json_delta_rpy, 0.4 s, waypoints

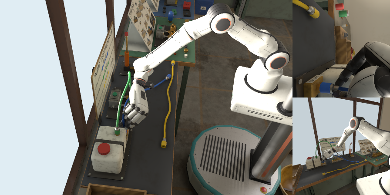R 651 446 88, 45 59 -67, -71 69 14, 0, tips 20 52 176, 24 81 179, 9 64 89, -15 61 80, -31 60 72. Camera 352 1202 1115, 18 -67 -72, -95 -30 4

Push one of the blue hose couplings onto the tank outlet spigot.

{"arm": {"position": {"x": -0.4, "y": 0.3, "z": -0.2}, "rotation": {"roll": 0.0, "pitch": 0.3, "yaw": 0.0}, "thumb": {"thumb_x": 4.4, "thumb_y": 29.9, "thumb_z": -11.7}, "index": {"index_x": 4.4, "index_y": -33.5, "index_z": -14.9}, "middle": {"middle_x": -0.1, "middle_y": -0.7, "middle_z": 0.2}, "ring": {"ring_x": -0.3, "ring_y": 0.4, "ring_z": -0.4}, "little": {"little_x": 0.6, "little_y": 0.0, "little_z": 0.1}}}
